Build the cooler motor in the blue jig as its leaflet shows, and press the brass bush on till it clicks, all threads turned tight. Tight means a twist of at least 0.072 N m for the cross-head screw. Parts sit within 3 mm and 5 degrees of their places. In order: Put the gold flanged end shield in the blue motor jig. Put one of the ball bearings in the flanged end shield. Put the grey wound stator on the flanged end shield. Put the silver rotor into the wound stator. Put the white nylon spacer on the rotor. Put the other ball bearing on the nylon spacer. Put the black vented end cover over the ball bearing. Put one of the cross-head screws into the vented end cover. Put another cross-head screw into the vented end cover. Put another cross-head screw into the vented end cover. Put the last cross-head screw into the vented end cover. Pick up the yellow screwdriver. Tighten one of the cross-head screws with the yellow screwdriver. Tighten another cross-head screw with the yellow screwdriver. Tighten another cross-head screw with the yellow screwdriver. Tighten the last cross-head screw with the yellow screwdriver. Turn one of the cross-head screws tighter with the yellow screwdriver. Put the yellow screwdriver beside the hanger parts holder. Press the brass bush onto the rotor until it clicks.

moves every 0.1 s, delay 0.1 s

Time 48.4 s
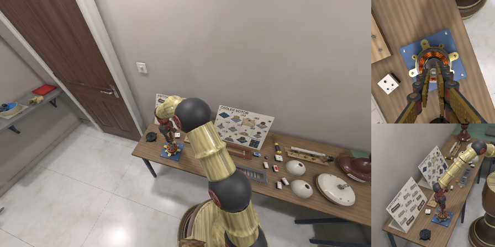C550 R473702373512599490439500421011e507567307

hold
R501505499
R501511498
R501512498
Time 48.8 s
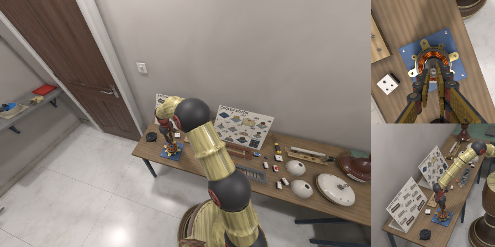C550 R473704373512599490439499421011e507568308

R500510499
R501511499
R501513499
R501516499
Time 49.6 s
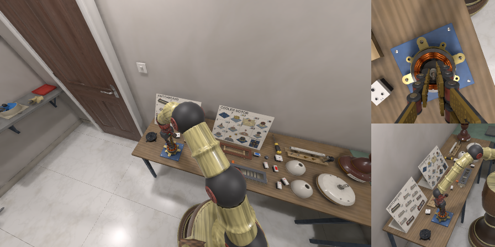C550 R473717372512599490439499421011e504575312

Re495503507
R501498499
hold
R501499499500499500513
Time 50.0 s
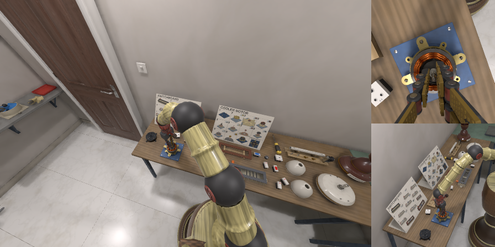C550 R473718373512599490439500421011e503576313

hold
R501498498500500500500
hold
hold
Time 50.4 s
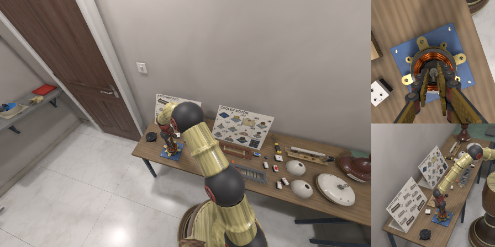C550 R473718372512599490440500420018e503576313

hold
hold
hold
R501485499
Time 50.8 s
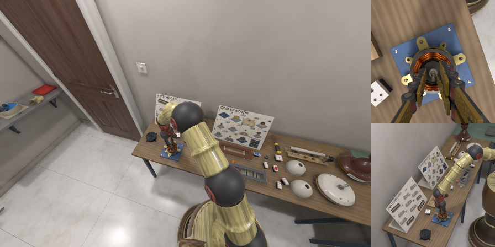C550 R473718372512599490440499420023e503576313

R501472499500500500507
R501466500
R504472500
R513482507501500501500
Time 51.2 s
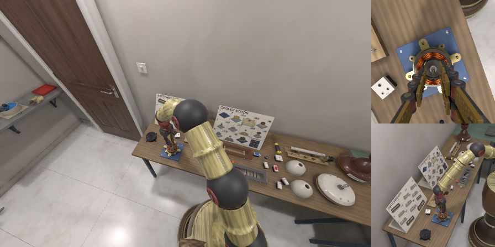C550 R473708372512599490440500420024e505571310

R524493513501501501500
R535498519501501502500
R542499522502501503500
R545500523503501503500
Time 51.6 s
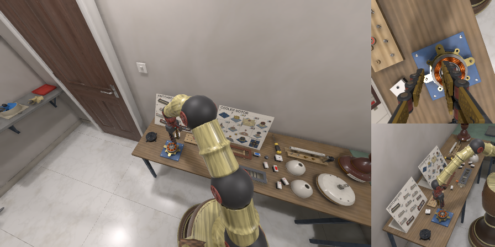C550 R485705379509599492439499421031e512568311

R545502522503501502500
R544505522503501502500
R543508523503501503500
R543512522503501503500
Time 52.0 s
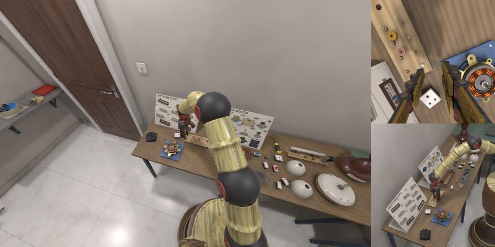C550 R504707390505600496438500422031e523568315

R540517521503501502500
R532524516503501502500
R523529511502501502500
R512527505
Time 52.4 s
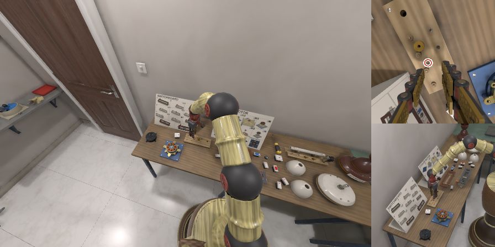C550 R519717398500600499436499423031e532573322

R504520501502500500500
R500510499
R500503497
hold
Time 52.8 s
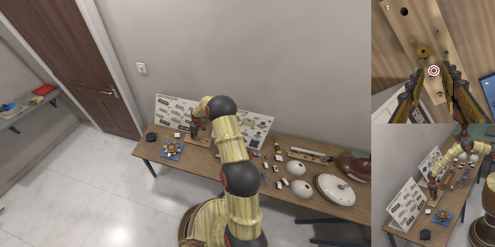C550 R522725399500600500436500423031e533579325

Re498503509
hold
hold
R500503499
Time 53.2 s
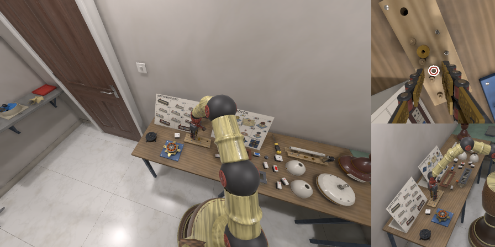C550 R522725399500600500436500423031e533579326

R500507499
R500509499499500500500
R500507499
R501503499
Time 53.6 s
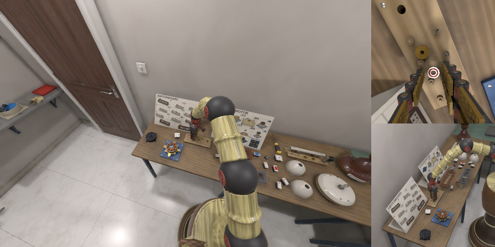C550 R521728399500600500436500423031e533582327

R501499499
R501498498501500501468
hold
R501498499500500500500
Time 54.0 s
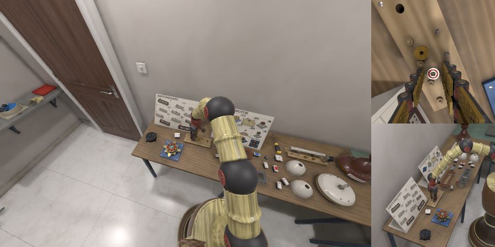C550 R521730398500600500436500423031e533582328

hold
hold
hold
hold
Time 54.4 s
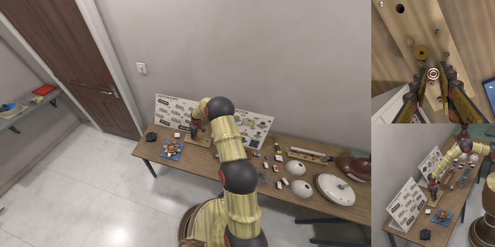C550 R521730399500600499436500423020e533582328

hold
hold
hold
hold
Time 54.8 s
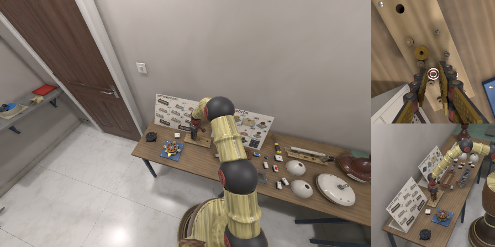C550 R521730399500600499436500423019e533582328

hold
R501483499
R500468498
R494457495
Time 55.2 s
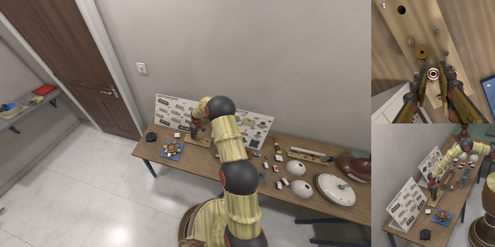C550 R521725398500600500436500423019e533581326

R486457489
R474461484
R464469479
R457478475
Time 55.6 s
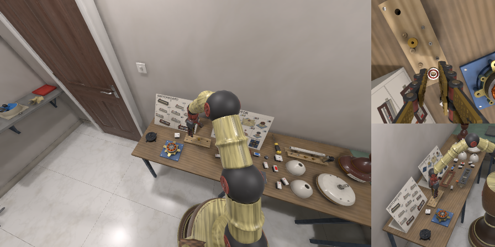C550 R512709394500600500436500423019e530569318

R455484473
R455489473
R455491473500500501500
R455495472
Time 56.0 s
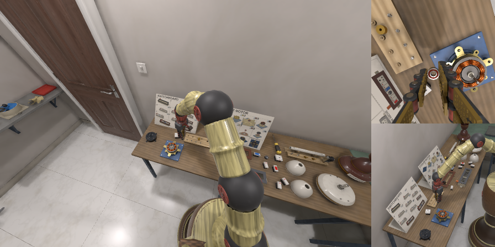C550 R493703383501600500436500423019e522563310

R456497473
R466501479
R479503486
R490503493
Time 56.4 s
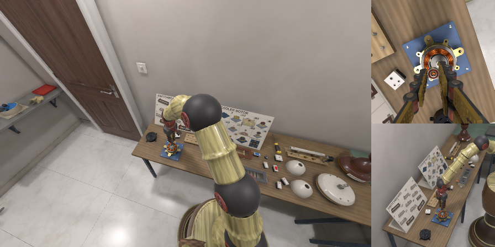C550 R476703374500600500436501423019e513562304

R497500496
hold
R501498498
hold
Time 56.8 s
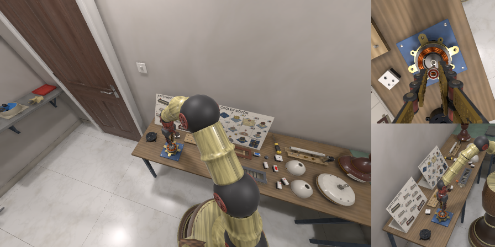C550 R473704372500600500436500423019e511562304

hold
R501504499
R502510499
R502511499
R501509499501500500500
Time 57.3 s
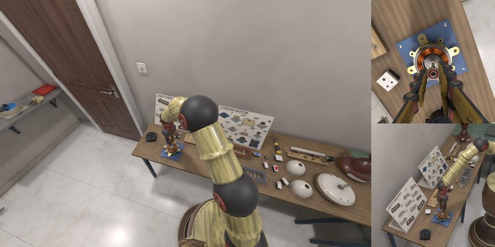C550 R474706372500600500436500423019e511564305

R501510499
R501512499
R500514499
R501515499
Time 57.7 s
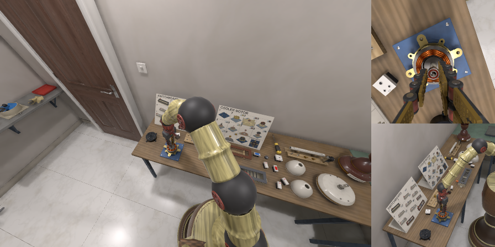C550 R474712372500600500436500423019e509566307

R501512499
R501508499
R501503499
hold
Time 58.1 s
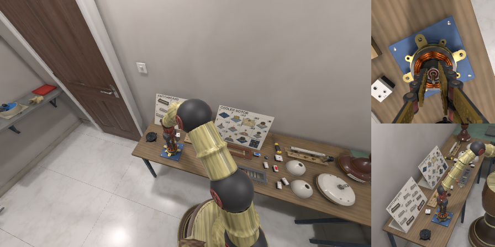C550 R474718372500600500436500423019e508570309

hold
R501500499500500500511
hold
hold
hold
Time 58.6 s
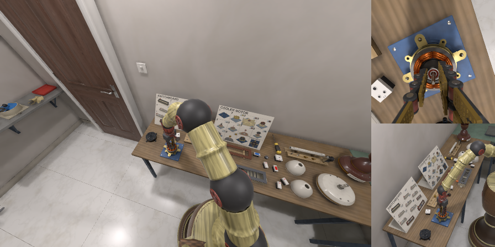C550 R473718373500600500436500423019e508570310

hold
hold
hold
hold
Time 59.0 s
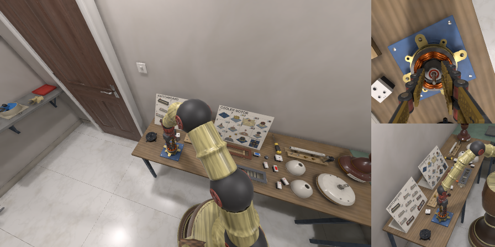C550 R474718372500600500436500423030e508570310

hold
R501498498
hold
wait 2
R501483499
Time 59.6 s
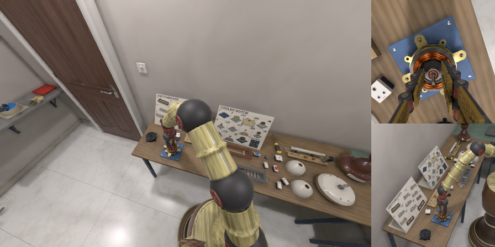C550 R474718372500600500436500423030e508570309

R501468499500500500540
R500461500500500500540
R500466499500499500540
R495480503499494499540
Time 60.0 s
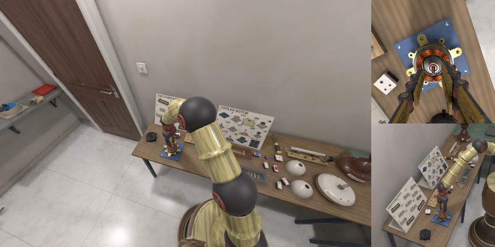C550 R474708372500600500436500423030e510564305

R488493508498487497540
R480500513497479495540
R475501516497473495540
R473500516498470494540
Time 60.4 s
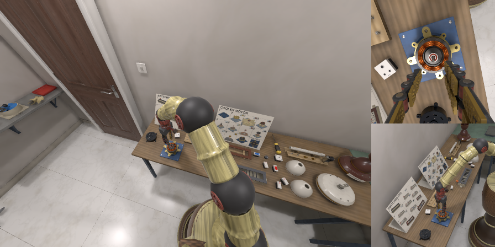C550 R468703376504600498452500412045e507566307

R473500516499468493540
R472500517500467493540
R472502517501468494540
R471503517502468494533
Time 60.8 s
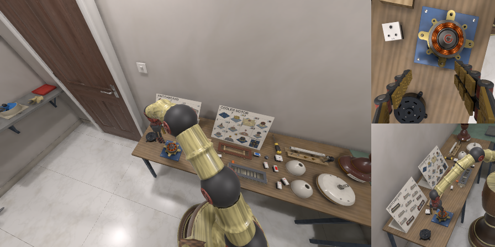C550 R458704382514599499492500400076e497577310

R472504516503468493500
R473504516504468494500
R473505516504468495500
R474507516505468495500
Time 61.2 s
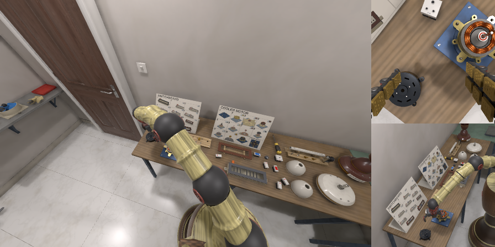C550 R444707391523597511546500411114e487588311

R474510516506468495500
R475512516507467496500
R477515514507468497500
R482518512507470499500
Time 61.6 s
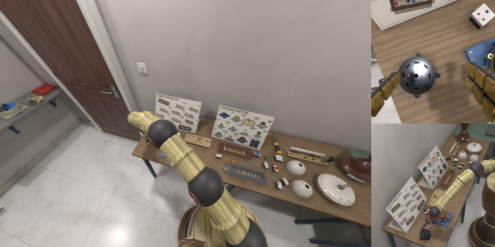C550 R432712399521593529583499444114e481595310

R487521508507474500500
R493518504505481500500
R498513500503488501500
R501506499502494501500
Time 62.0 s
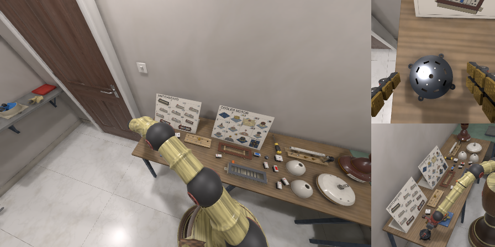C550 R426720403510590543598499479114e479598309

R502502498
R501499499
hold
hold
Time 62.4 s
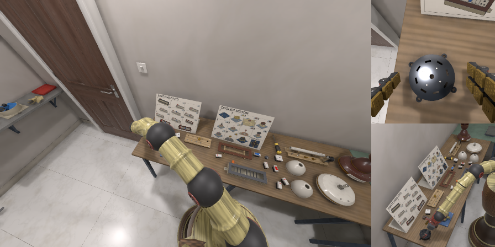C550 R426723404507589545599500485114e479598310

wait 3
R502497498
hold
R501497499
hold
